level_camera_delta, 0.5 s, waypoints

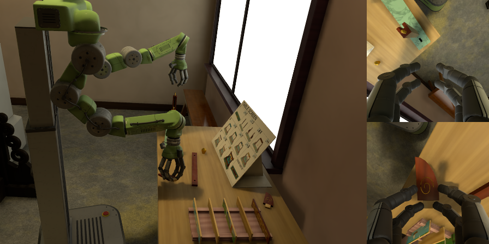R 14 783 1071, 3 97 -25, 77 14 62, 35, tips 18 -26 146, 18 26 146, -18 17 145, -18 -16 144. L 12 557 1706, -1 100 4, -79 -3 61, 28, tips 18 22 146, 18 -22 147, -18 -22 146, -18 22 146. Base. Camera 842, 4 43 90, 100 -8 0

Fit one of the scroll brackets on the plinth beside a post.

R490485540461442513485t500514496i500480494m500490497r500509496 L530494410504567500501t500500500i500500500m500500500r500500500 B500500500
